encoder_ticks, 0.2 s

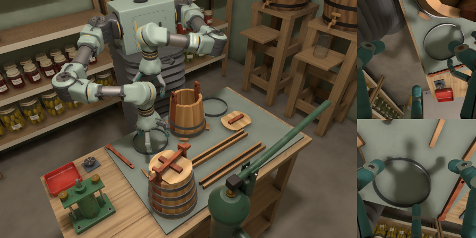R joints 77 42 -84 100 -132 105 -61, 505 -212 89, 1 5 -100, -8 -100 -5, 110, tips 0 -63 146, 54 31 147, -54 31 146. L joints 85 -6 -73 101 -137 131 78, 349 -128 223, -6 -5 -100, 94 33 -7, 110, tips 0 63 147, 54 -31 147, -55 -32 147. Torso joints 375. Base. Camera 1245 -475 856, -67 35 -65, 49 87 -4
2925,2527,1093,3187,548,3239,1354,110,0,-63,146,54,31,147,-54,31,146,3017,1978,1213,3192,485,3540,2931,110,0,63,147,54,-31,147,-55,-32,147,375,0,0,2048

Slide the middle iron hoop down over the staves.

2934,2520,1060,3144,544,3210,1241,109,0,-63,146,54,32,147,-55,31,146,2938,1943,1134,3163,425,3485,3080,110,0,62,147,55,-31,147,-55,-32,146,378,0,0,2048
